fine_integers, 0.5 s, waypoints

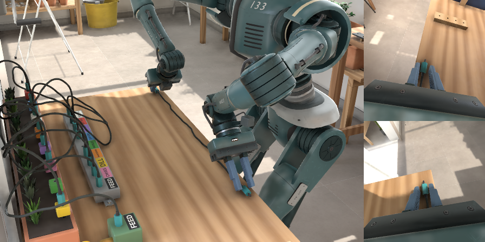R 278 -316 20, 2 -70 -71, -100 -1 -1, 24. L 275 312 20, -1 71 -70, 100 1 0, 24. Base. Camera 767 1131 688, -33 -82 -46, -93 37 0
27841,-31553,2046,17724,-17635,7433,2364,27529,31157,2033,-17487,-17646,-7285,2364,0,0,0

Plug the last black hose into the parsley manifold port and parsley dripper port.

27866,-31743,1275,17742,-17637,7443,2364,27512,31316,1278,-17492,-17658,-7288,2364,6,3,0
